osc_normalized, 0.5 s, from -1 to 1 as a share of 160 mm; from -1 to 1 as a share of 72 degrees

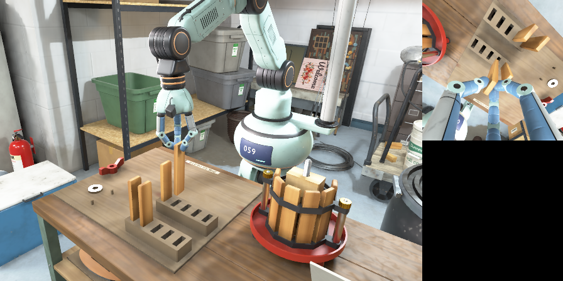R 584 29 220, -1 8 -100, 14 -99 -8, 7, tips 0 -16 146, 5 7 143, -7 7 143. Base. Camera 1121 528 549, -74 -54 -39, -60 80 4

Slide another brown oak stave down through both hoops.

[-0.287, 0.321, 0.412, 0.025, -0.006, 0.657, 1.00, 0.000, 0.000, 0.000, 0.000, 0.000, 0.000, 0.000, -0.006, -0.003, 0.000, 0.000, 0.000]
